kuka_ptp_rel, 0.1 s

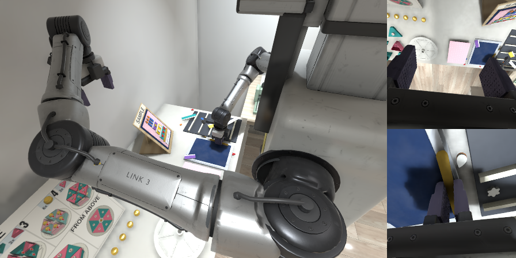R joints 62 67 -114 122 48 -57 75, 296 -328 18, 0 0 -100, -7 -100 0, 11. L joints 92 9 -63 66 80 -115 56, 606 35 465, 0 0 -100, 0 -100 0, 94. Torso joints 587. Base. Camera 111 383 763, 32 -67 -67, -92 -40 -4

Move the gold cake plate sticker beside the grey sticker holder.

R: PTP_REL {A1 0.43, A2 0.48, A3 0.19, A4 0.71, A5 0.40, A6 -0.53, A7 -0.22}
R: GRIP(0.1)
